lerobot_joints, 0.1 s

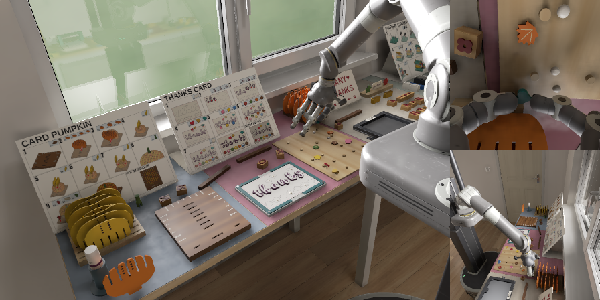R joints 39 64 26 79 -36 40 -114, 710 -225 34, 19 7 -98, -11 99 5, 14, tips 0 -21 158, 30 110 169, 0 16 160, -30 102 172. Torso joints 781. Base. Camera -277 681 701, 78 -37 -51, -48 -87 -10
{"j1.pos": 38.9, "j2.pos": 63.7, "j3.pos": 26.1, "j4.pos": 78.5, "j5.pos": -35.9, "j6.pos": 40.3, "j7.pos": -114.3, "grip.pos": 9, "thumb_x.pos": 0.0, "thumb_y.pos": -21.1, "thumb_z.pos": 157.8, "index_x.pos": 30.3, "index_y.pos": 109.6, "index_z.pos": 169.1, "middle_x.pos": 0.0, "middle_y.pos": 16.4, "middle_z.pos": 160.1, "ring_x.pos": -30.3, "ring_y.pos": 102.4, "ring_z.pos": 172.4, "t1.pos": 781.2, "forward.pos": 0.0, "left.pos": 0.0, "turn_left.pos": 0.0}

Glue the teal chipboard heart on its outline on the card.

{"j1.pos": 34.5, "j2.pos": 56.4, "j3.pos": 20.2, "j4.pos": 86.0, "j5.pos": -29.5, "j6.pos": 35.5, "j7.pos": -100.3, "grip.pos": 0, "thumb_x.pos": 0.0, "thumb_y.pos": -17.6, "thumb_z.pos": 156.0, "index_x.pos": 30.3, "index_y.pos": 110.0, "index_z.pos": 168.9, "middle_x.pos": 0.0, "middle_y.pos": 12.4, "middle_z.pos": 158.1, "ring_x.pos": -30.3, "ring_y.pos": 102.6, "ring_z.pos": 172.4, "t1.pos": 780.3, "forward.pos": 0.2, "left.pos": 0.0, "turn_left.pos": 0.0}
